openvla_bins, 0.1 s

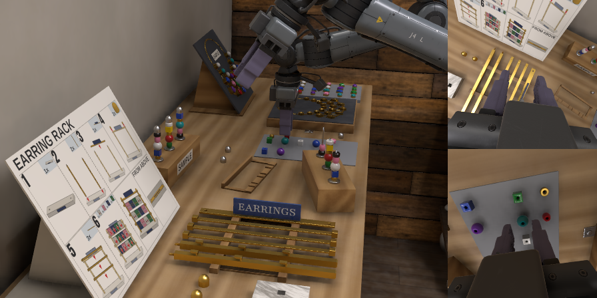R 166 -55 1817, -1 93 36, 21 -35 91, 30. L 37 -135 1251, -58 77 27, -5 -37 93, 40. Base. Camera 655, 1 -93 -36

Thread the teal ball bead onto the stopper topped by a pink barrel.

128 128 128 128 128 128 82 128 128 128 128 128 128 108 128 128 128
